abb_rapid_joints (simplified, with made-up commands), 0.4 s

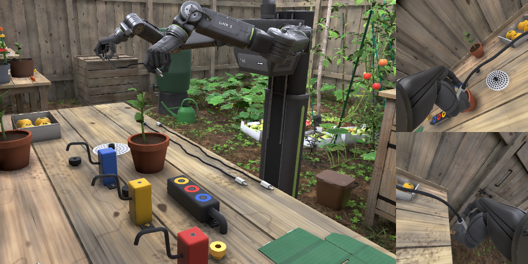R joints 76 43 -59 81 36 -76 62, 698 -305 221, 28 3 -96, 85 -48 23, 3, tips 15 28 90, 17 49 91, 5 38 52, -8 36 47, -18 35 43. L joints 86 34 -67 66 52 -74 37, 714 256 233, 10 3 -99, -98 -15 -10, 2, tips 15 -29 90, 15 -49 91, 5 -37 52, -9 -35 47, -18 -35 43. Torso joints 681. Base. Camera 1161 1182 391, -51 -80 -31, -84 53 2
T_ROB_R: MoveAbsJ [76.0,43.1,-58.6,81.0,36.3,-75.7,62.2], v10, fine, tool0;
T_ROB_R: g_MoveTo 2.5;
T_ROB_R: Set_thumb [15.1,28.2,90.3];
T_ROB_R: Set_index [17.1,48.9,91.4];
T_ROB_R: Set_middle [5.2,37.8,52.4];
T_ROB_R: Set_ring [-8.2,36.0,46.6];
T_ROB_R: Set_little [-18.3,35.0,42.5];
T_ROB_L: MoveAbsJ [86.4,34.3,-66.7,66.3,51.7,-74.0,37.1], v10, fine, tool0;
T_ROB_L: g_MoveTo 2.2;
T_ROB_L: Set_thumb [14.8,-28.6,89.7];
T_ROB_L: Set_index [15.2,-49.3,91.0];
T_ROB_L: Set_middle [5.3,-37.5,52.3];
T_ROB_L: Set_ring [-8.8,-34.9,47.1];
T_ROB_L: Set_little [-18.2,-34.7,42.7];
Set_torso [681.2];
Set_base [0.0,0.0,0.0];

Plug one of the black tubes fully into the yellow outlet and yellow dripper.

T_ROB_R: MoveAbsJ [83.7,44.9,-62.1,81.8,41.6,-75.6,71.2], v150, fine, tool0;
T_ROB_R: g_MoveTo 0.0;
T_ROB_R: Set_thumb [16.6,37.3,86.4];
T_ROB_R: Set_index [17.4,40.2,86.9];
T_ROB_R: Set_middle [5.2,37.0,52.9];
T_ROB_R: Set_ring [-8.3,35.7,46.5];
T_ROB_R: Set_little [-18.0,34.4,43.0];
T_ROB_L: MoveAbsJ [93.1,34.5,-69.8,63.6,59.2,-73.8,38.5], v150, fine, tool0;
T_ROB_L: g_MoveTo 0.0;
T_ROB_L: Set_thumb [15.8,-36.8,86.0];
T_ROB_L: Set_index [16.5,-40.6,86.6];
T_ROB_L: Set_middle [5.3,-37.0,52.7];
T_ROB_L: Set_ring [-8.5,-34.7,47.3];
T_ROB_L: Set_little [-17.9,-34.7,42.6];
Set_base [-0.2,-0.1,0.0];
